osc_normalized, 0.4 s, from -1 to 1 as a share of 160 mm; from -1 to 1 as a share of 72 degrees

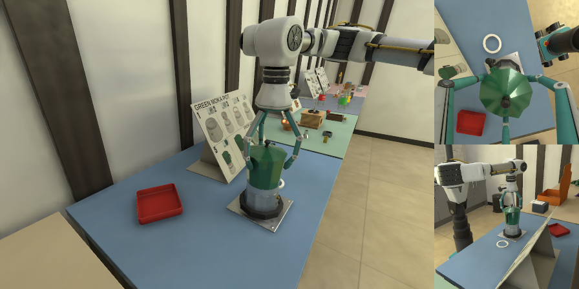R 496 -35 157, -1 0 -100, -57 82 0, 93, tips 0 -54 199, 41 28 199, -49 25 199. Camera 373 439 419, 46 -78 -41, -86 -51 0

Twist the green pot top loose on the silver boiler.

[0.000, 0.000, 0.000, 0.003, 0.005, 0.592, 0.11, 0.000, 0.000, 0.000, 0.019, -0.018, 0.000, 0.001, 0.010, 0.000]
